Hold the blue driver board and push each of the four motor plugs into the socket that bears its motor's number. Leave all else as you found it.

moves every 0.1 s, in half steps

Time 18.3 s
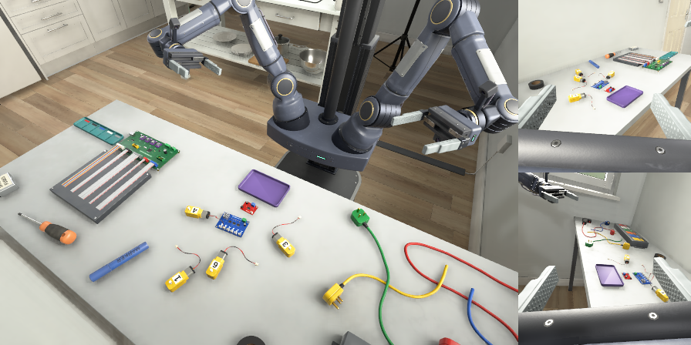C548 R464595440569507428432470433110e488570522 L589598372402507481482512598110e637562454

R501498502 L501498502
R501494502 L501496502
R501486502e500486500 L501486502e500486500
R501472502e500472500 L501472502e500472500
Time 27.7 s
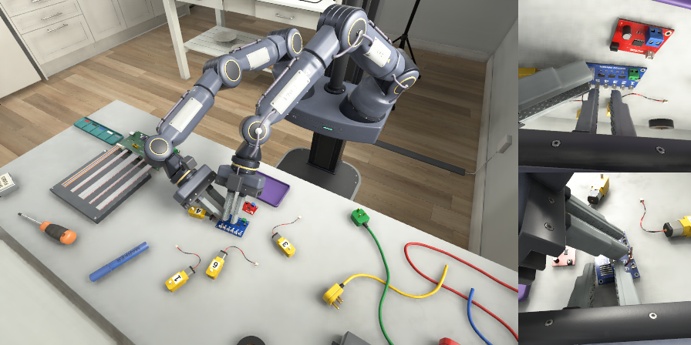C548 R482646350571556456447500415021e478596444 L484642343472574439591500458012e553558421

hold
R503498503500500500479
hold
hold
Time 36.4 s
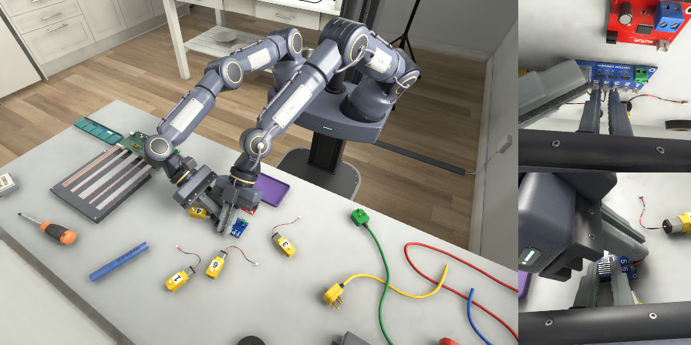C548 R481646350569557456447500415013e478598443 L481646338464572441586500449008e554563415

L502500499
hold
L503498500
L504492505502500499500
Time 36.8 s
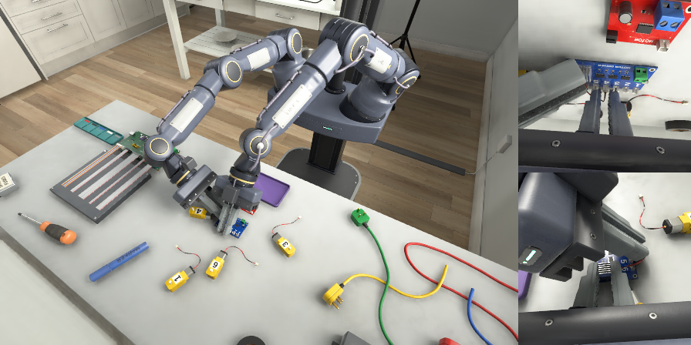C548 R482646350569557457447500415013e478597443 L481646338465573441586500449008e554563415

L508484509503500497500
hold
L504494505
L501500502
hold
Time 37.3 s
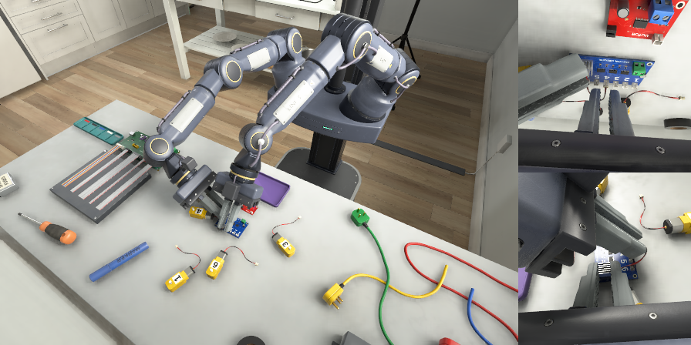C548 R482646350569557457447500415013e478597443 L481644339466574442586500449009e555561415

R507514505503498500510 L501498502501500502508
R507510505501500502508 L505492506507496505500
R507508505501500502500 L510484510513492510500
R507504505 L512482511521490516500
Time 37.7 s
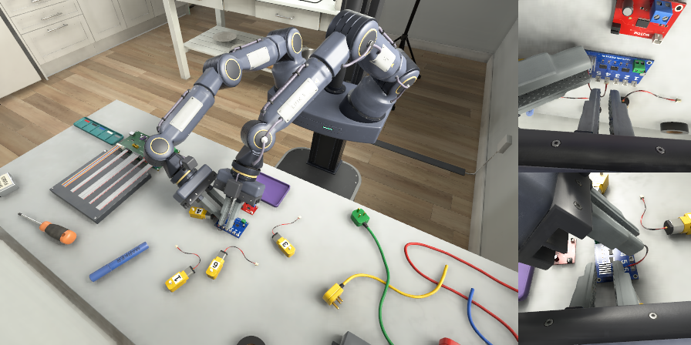C548 R482646351569557457447500415018e478596444 L482642340464575445587506451009e558559414

R505502503 L512488511525488518500
R503500503500500500500 L512490511528486519500
R504496505 L512490511529486520500
R503492503 L515488506528486519500
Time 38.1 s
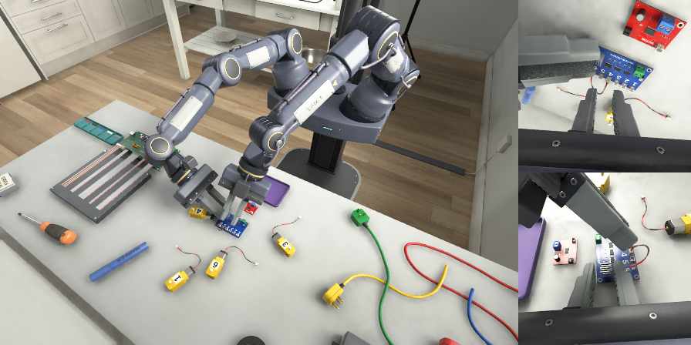C548 R482646351570557457447500415021e478595444 L484639342457580458589529466017e566556408

R503486503 L519492505529486517500
R494474508500504500500 L519494505529486517500
R483460511500508500500 L520496502531484516500e544510459
R473454504500518500500 L520498502531484516500
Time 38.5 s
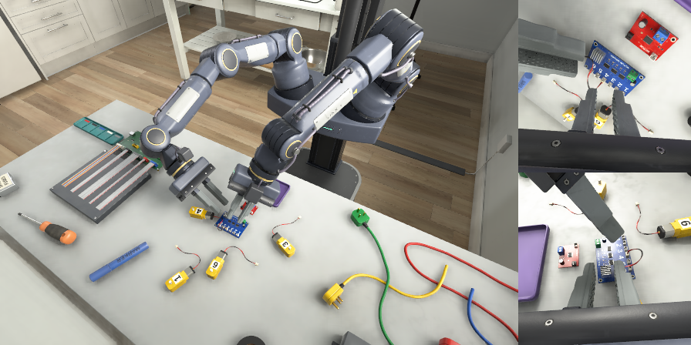C548 R480641352568557455445500417021e476589446 L488638343452582469588544482017e575556400

R470460491498530501500 L521500501530486514500
R472472479497536500500 L521500504531486513500
R476482468499536498500 L520500502531486513500
R480492460499536498500 L521502501533486512500
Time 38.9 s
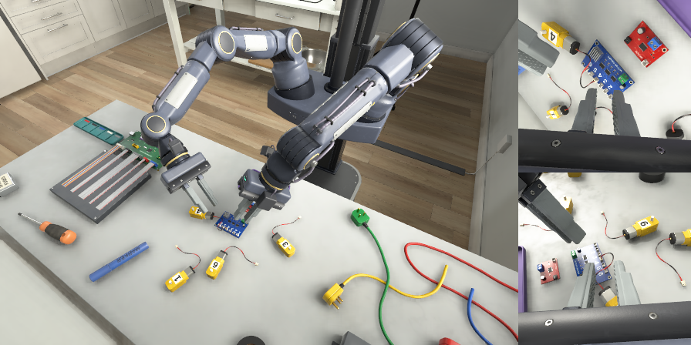C548 R473634346554557438424500435021e474580451 L492639343446583484583556505017e583558394

R482494453498538501500 L523502502533484512500
R482496453498538501500 L521500504532484510500
R484498451497536500500 L519500505532486510500
R485502450499536498500 L518502503533486509500
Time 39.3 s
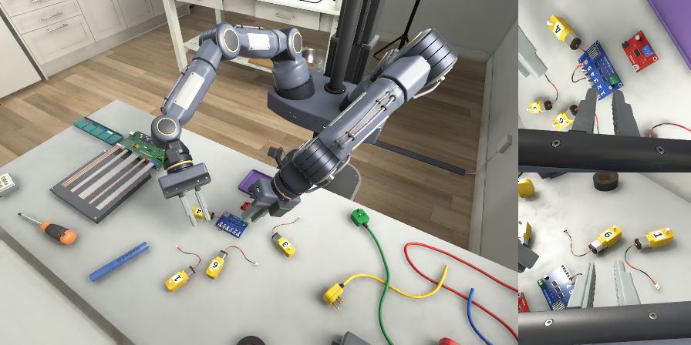C548 R469634335535556425410500457021e477577449 L497639343440580498576558528017e589561389

R485502450500538500500 L520502502533486509500
R482500450498538501500 L521502504533486506500
R484500451498536501500 L521500504533486506500
R485506450498538501500 L519502505535486505500
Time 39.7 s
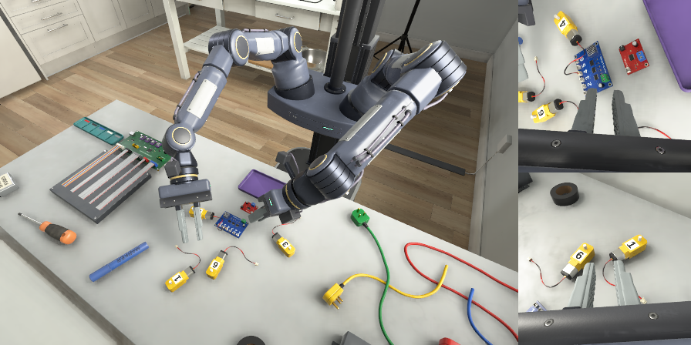C548 R466635326517556419402500480021e484579444 L500639343436577509570553548017e594565385

R487508452497538500500 L519502505535488505500
R489514455497536500500 L519500505535488505500
R492518458500534500500 L519500505535488505500
R496518467500528500500 L519500505535488502500
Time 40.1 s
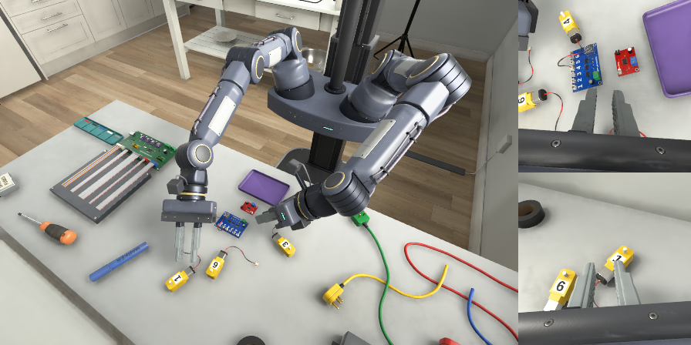C548 R463638315495555417400500506021e495586435 L504640344432570522563540566017e597570382

R500512477498520501500 L519502505534488501500
R500506490 L519500505535488502500
R502502499498504501500 L518500506535490502500
L518500506536490499500
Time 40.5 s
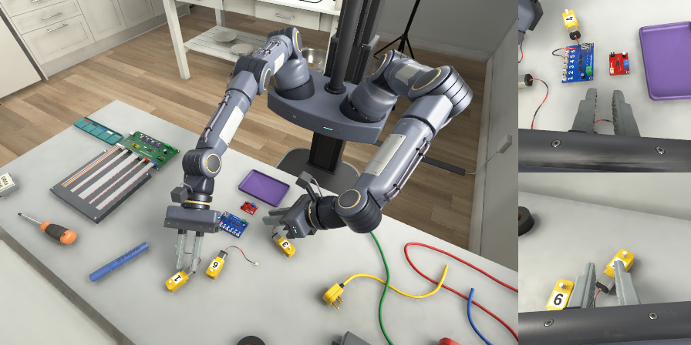C548 R463640312487554417401500515021e499592432 L508640344429562534557522580017e600576379

R501498504 L518500506536490499500
L522500505530492499500
L519500505524494498500
L511498504514498499500
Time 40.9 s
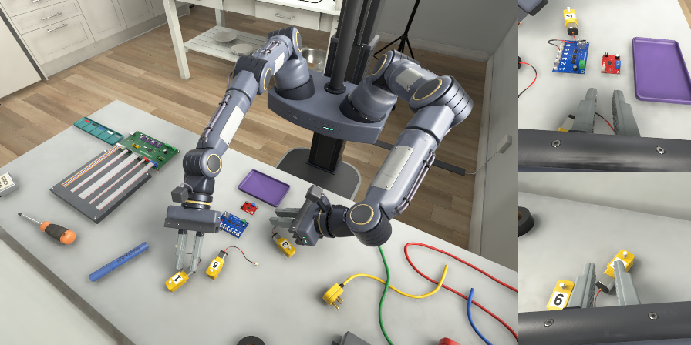C548 R463640312487554417401500516021e500592432 L513640345427554542551502586017e601580377

R501498504 L505500503506500501500
hold
L500498503
hold
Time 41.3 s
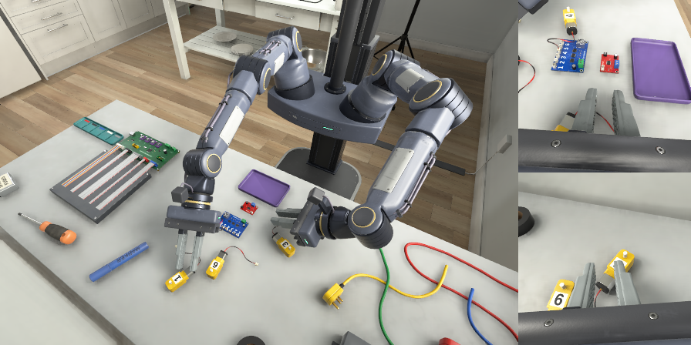C548 R463640312487554417401500516021e500592432 L513640345427553544551500586017e602581377

hold
R499498506 L499498506
hold
R498498504
L500498503
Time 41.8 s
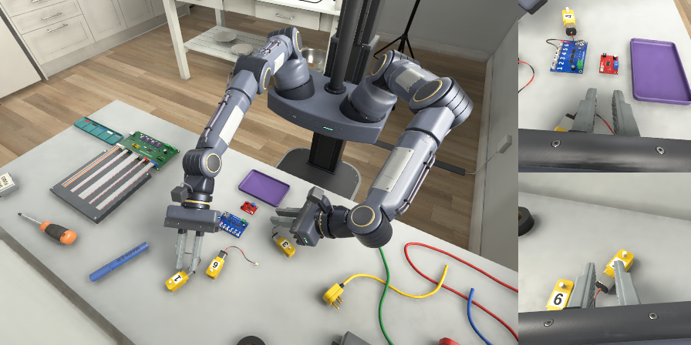C548 R463640312487554417401500516021e500592432 L513640345427553544551500586017e602581377

hold
hold
R499498506500498500527
R497500505
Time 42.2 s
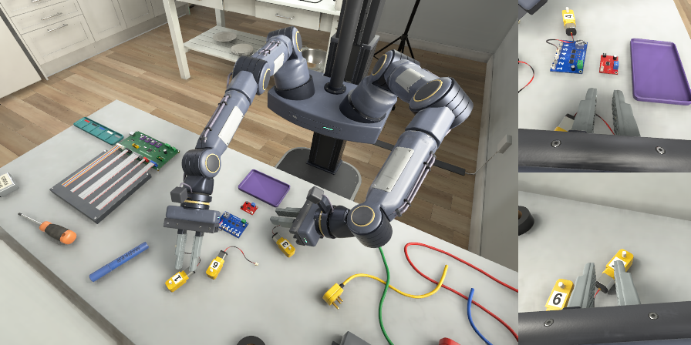C548 R463640312487554417401500515021e499592432 L513640346427553544551500586017e602581377

R495502504
R497504503500498500500
R498506504
R500508503
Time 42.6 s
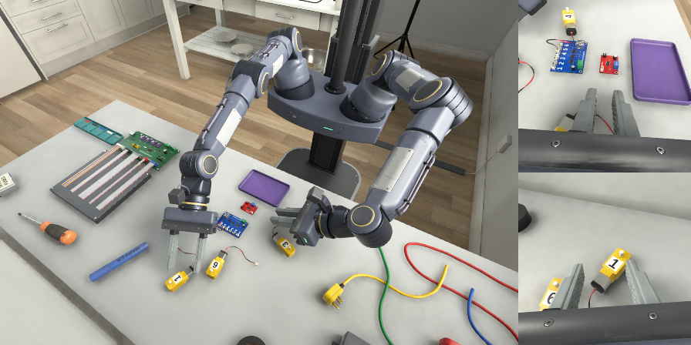C548 R462641312488554417401499514048e498595432 L513640345427553544551500586017e602581377

R503512503
R501512504
R499510506
R501510504
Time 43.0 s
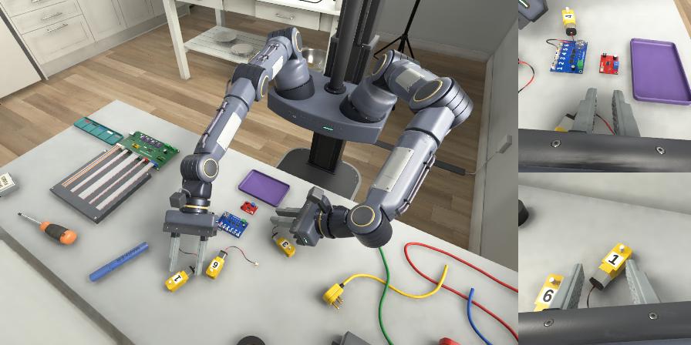C548 R462644311488554417401499514048e498597432 L513640345427553544551500586017e602581377

hold
R501504504
hold
hold
